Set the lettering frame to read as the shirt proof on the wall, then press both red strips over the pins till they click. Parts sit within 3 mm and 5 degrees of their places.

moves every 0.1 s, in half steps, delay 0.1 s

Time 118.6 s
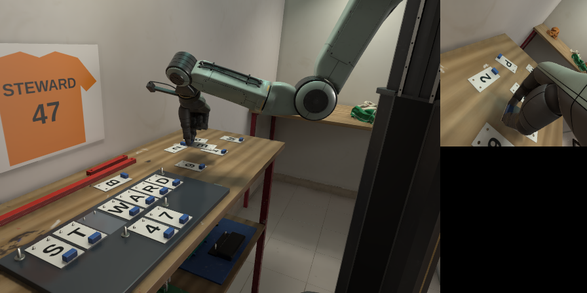C519 R480575486500600501522499598007t520539648i521575650m509554576r487551568e562530443

R479502422498436501500
R479500422498434501500
R479500422498434501500
R479502422498434501500
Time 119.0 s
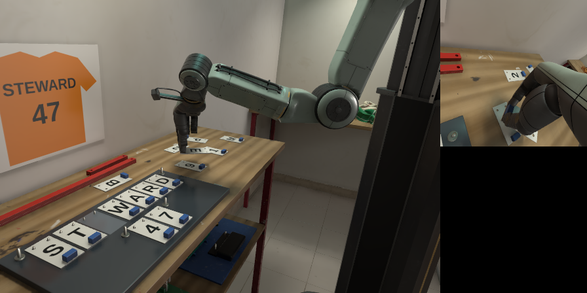C519 R476575469500600501473499596007t520539648i521575650m509554576r487551568e573533438

R479502422498434501500
R479502419498436501500
R478500420498436501500
R479502422497434499500
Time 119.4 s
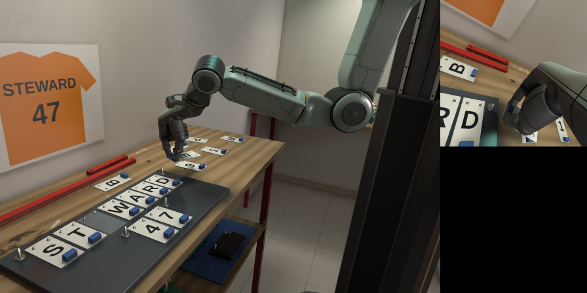C519 R471575452500600501430499571007t520539648i521575650m509554576r487551568e580535437

R479500422497434499500
R479500422498434501500
R476500421498436501500
R476502421496436500500
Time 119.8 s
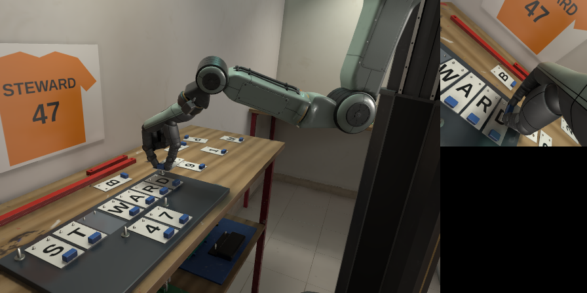C519 R466575435500600502404500529007t520539648i521575650m509554576r487551568e581535436

R477500423496434500500
R479502422497434499500
R476500421497434499500
R477500423497434499500
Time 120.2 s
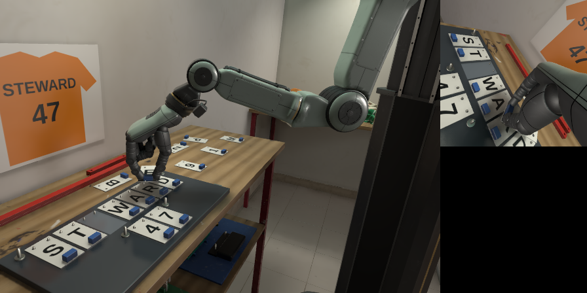C519 R462576417500600502402500480007t520539648i521575650m509554576r487551568e574534436

R479500422497436499500
R478500420497436499500
R477500423497436499500
R479500431497442499500
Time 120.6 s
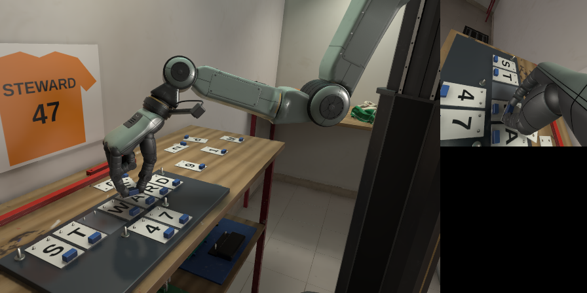C519 R457576400500600502424501435007t520539648i521575650m509554576r487551568e561530433

R483502440497450499500
R489512458497464499500
R493522474497478499500
R498524489
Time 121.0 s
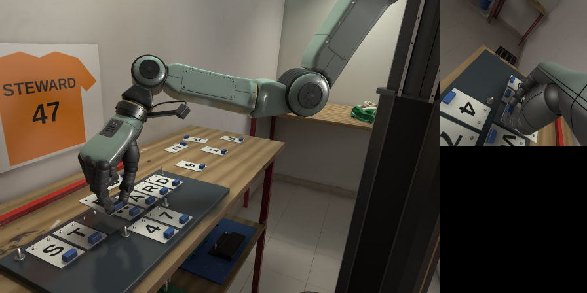C519 R453577387499600501453501412007t520539648i521575650m509554576r487551568e548524430

R499518498
R500510500
R500504500t503513496
hold
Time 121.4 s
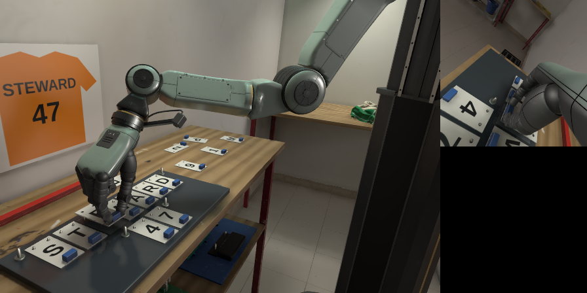C519 R453581385500600500456500410007t520539648i521575650m509554576r487551568e546523429

hold
Ri502488497r499499503
hold
hold
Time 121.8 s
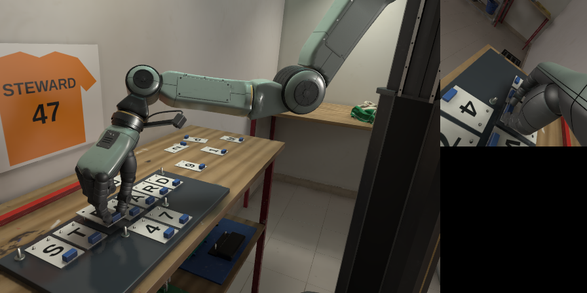C519 R453581385500600500456500410006t521539648i521575650m509554576r486551568e546523429

Rt501512497r500499502
hold
hold
Rr500499501
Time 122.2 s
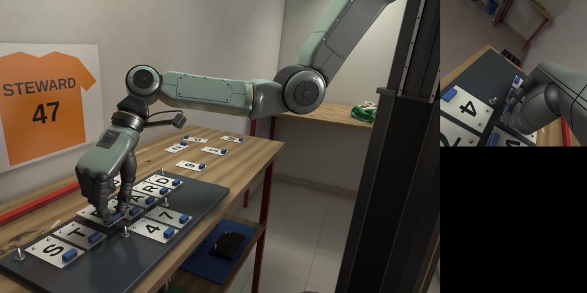C519 R453581385500600500456500410006t521539648i521575650m509554576r486550572e546523429

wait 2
R501502502499496498500
R502504503499494498500
R502504503499496498500
R501504502
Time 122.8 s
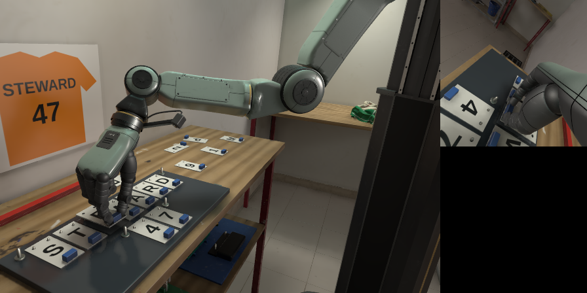C519 R453582386501600500459500409006t521539649i521575650m509554576r486549572e545523430

R500508500
R500512500
R500512500
R500510500
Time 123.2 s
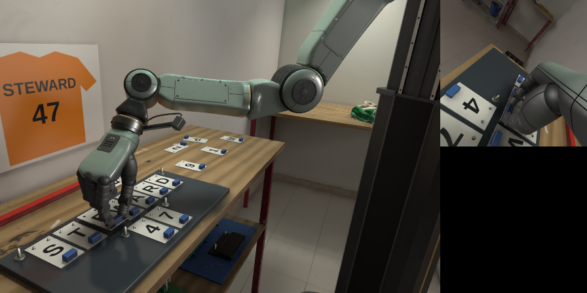C519 R453584386501600499459500409006t521539649i521575650m509554576r486549572e545523430

hold
hold
R500500500
hold
Rt501509498i501491498r500499501
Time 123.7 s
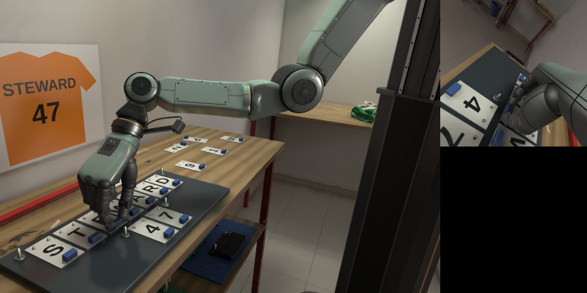C519 R453585386501600499459500409006t521539649i521575650m509554576r486549572e545523430

Rt500503499i500497499r500499500
Rt500499500i500501500r500501500
Rr500501499
Rt500499500i500501500
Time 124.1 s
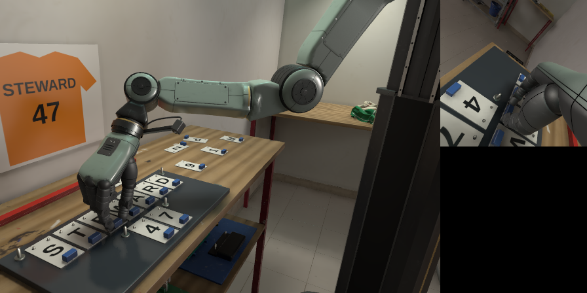C519 R453585386501600499459500409009t520538649i521576650m509554576r486549572e545523430

hold
Rt501497500i500503500
Rt500494500i499505500m500499504r500500503
Rm500498508r501499505
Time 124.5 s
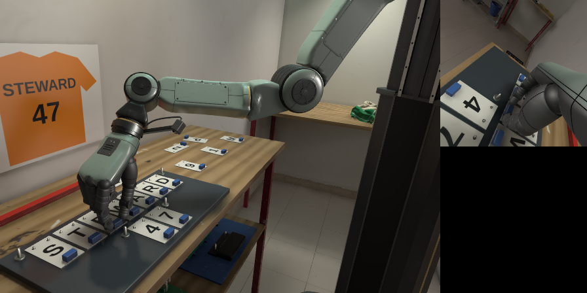C519 R453585386501600499459500409012t521536649i521579650m509554576r486549572e545523430

Rt499496500i499502500m500498509r501500506
Rm500498505
Rm499499504r500500503
Rm499500503
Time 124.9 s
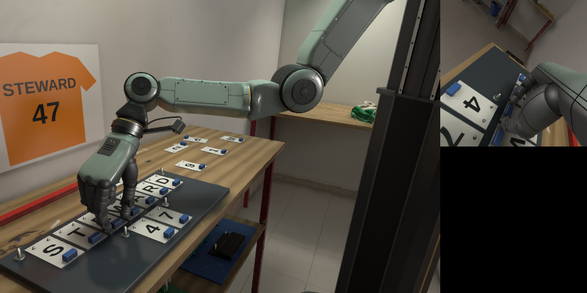C519 R453585386501600499459500409017t520531649i520582650m508551585r487549579e545523430

R500498500m499501504
R500496500m500501502
R500490500m500501502
R500484500
R500476500
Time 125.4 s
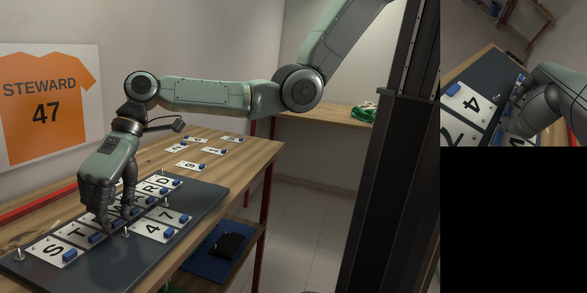C519 R453584386501600499459500409017t520531649i520582650m508552588r487548580e545523430

R500472500
R500476500
R500482500
hold
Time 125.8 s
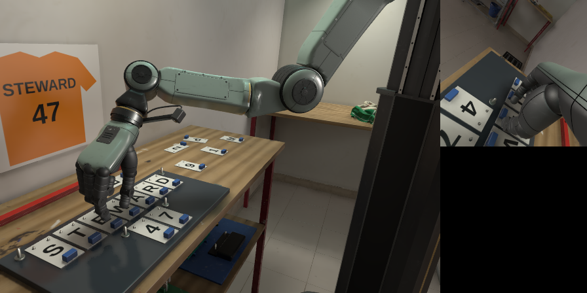C519 R453578386501600499459500409017t520531649i520582650m508552589r487548580e545523430

hold
hold
Rt499499500i500502500m500500501
Rt499490502i501513502m499502514
Rt499474502i503527502m498513537
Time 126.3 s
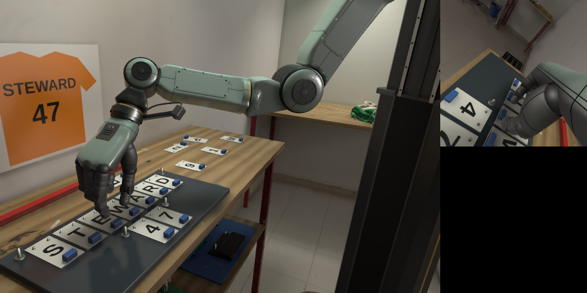C519 R453578386501600499459500409018t520531649i520582650m508552589r487548580e545523430

Rt500463500i507535500m498546555
Rt501467497i506527497m499568544
Ri507517497m502553521
Rm503532503
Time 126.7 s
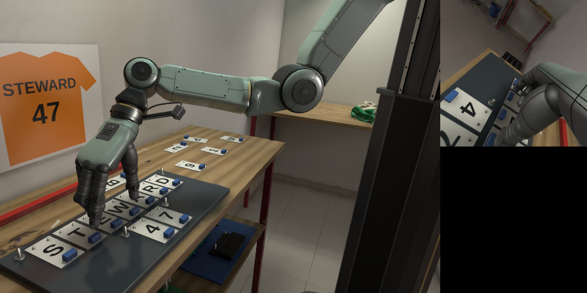C519 R453578386501600499459500409092t519495650i526618651m505593647r487548580e545523430

hold
hold
R496490505500506500500t500503501i501498500m500494500
R488484514502514499500t500507501i501495500m500489500
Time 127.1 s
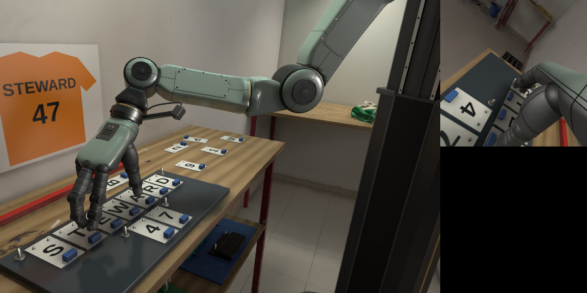C519 R453577386501600499459500409115t520487648i530624650m508625650r487548580e545523430

R477488528502526499500t500510501i501492500m500488500
R465496539500540500500t500511500i500494499m500490500
R457500549501550502500t500510500m500490500
R451500555501556502500t500510500i500495499m500490500
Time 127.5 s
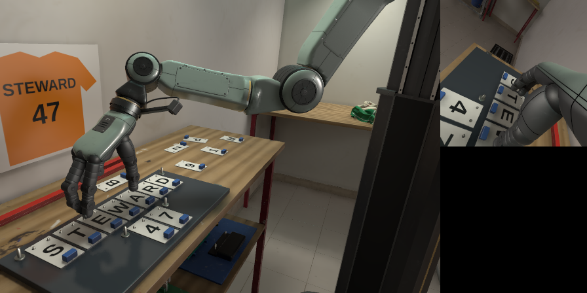C519 R448575391501600500442501419096t520498649i531613651m508612650r487548580e546523431

R451500558501560502500t500510500i500493499m500489500
R449500559501560502500t500511500i500490500m500489500
R451500558501560502500t500510500i500490500m500489500
R451500558501560502500t500510500i500489500m500489500
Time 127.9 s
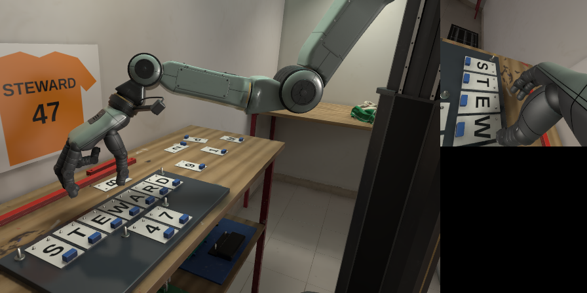C519 R437575404501600499412501452072t520510649i531605650m508598650r487548580e546523432

R448500557503560501500t500510500i500489500m500494500
R448500557503560501500t500509500i500489500m500495500
R448500557504560502500t500499500i500498500m500499500
R450500556504558502500t500507498i500496499m500492498r500500499
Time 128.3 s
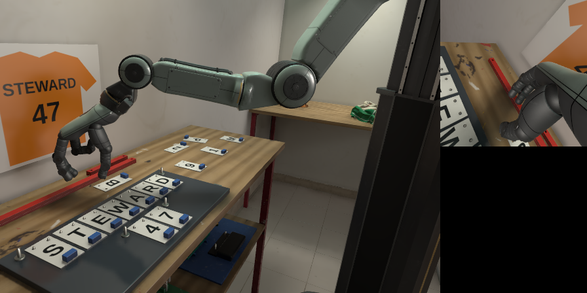C519 R426575417501600499400501495048t520523649i531591650m508588650r487548580e541520432

R455504550503554501500t499500500i500498500m500498500r500501500
R461514544503546501500t500504500i500495500m500499500r500500501
R472530531503532501500t500503500i500498500m500499500r500500501
R484538516501520502500t501519496i499491498m500491497r500500497
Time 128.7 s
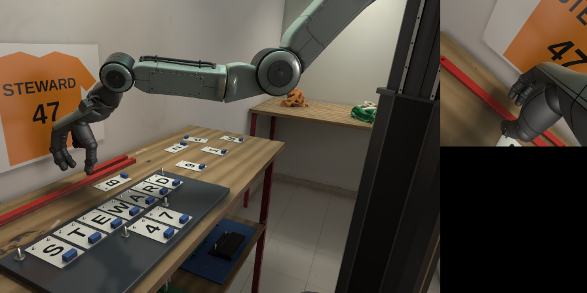C519 R416577428501600500406501535042t519525649i531587650m508584650r487549580e531513431

R494534506t500501500i500499500m500501500r500500499
R498522501t500507499i500495500m500498500r500500499
R502510499t499491502i501503501m500505502r500500502
Rm500503501
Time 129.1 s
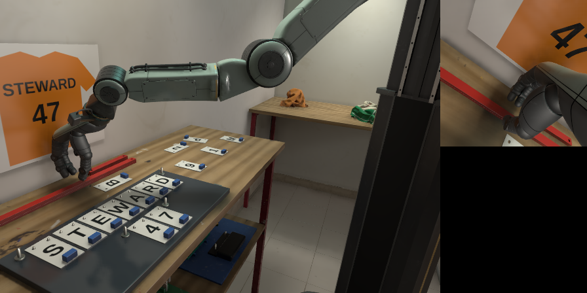C519 R413584431500600500410500543030t520533648i530583650m508582649r487548578e527509431

Rt500494501
R500500500
R500502500t500502500i500499500m500498500
R501510502502502499500t500505500i500495500m500495500
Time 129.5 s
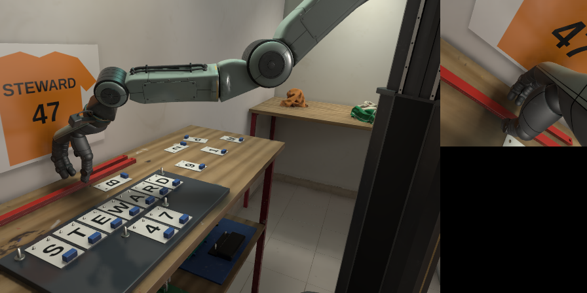C519 R414584431500600500410500543038t519528649i531584650m508585650r487549580e527510430

R499518503t501509499i499496500m500496499r500500499
R498520501t500501500i500499500m500499500r500499500
R500518500t500499500i500499500m500499500r500499500
R502514499t501511497i500494498m500494498r500500498
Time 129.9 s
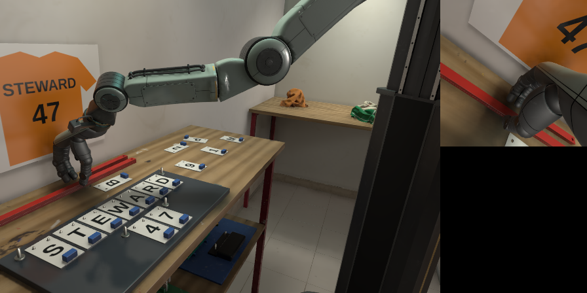C519 R414587431500600501410500544027t520534648i530581650m508581649r487548579e525508430

R500508500t500499500i500499500m500499500r500501500
R500502500t500505499i500498499m500498499r500501500
Rt499494501i500503501m500503501r500500501
Rt499496501
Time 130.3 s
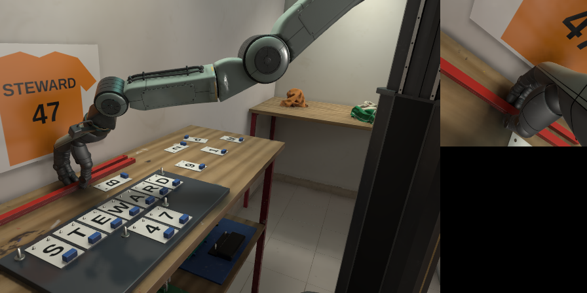C519 R414589431500600501410500544023t520536647i531578649m508578649r487549579e525508430

hold
Rt500499501i500500501m500500501
Rt500504500i500496500m500496500
Rt500505500i500495500m500496500
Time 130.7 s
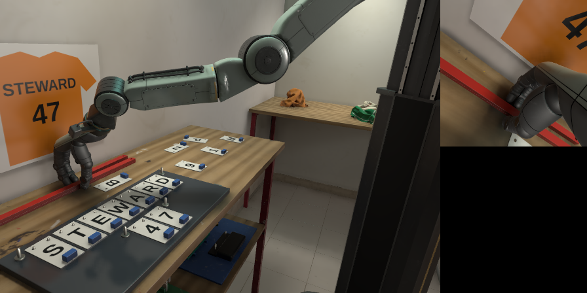C519 R414589431500600501410500544028t519533649i531580650m508580650r487548579e525508430

Rt500505500i500494500m500495500
Rt500504500i500495500m500496500
Rt500504500i500495500m500495500
Rt500501500i500499500m500495500
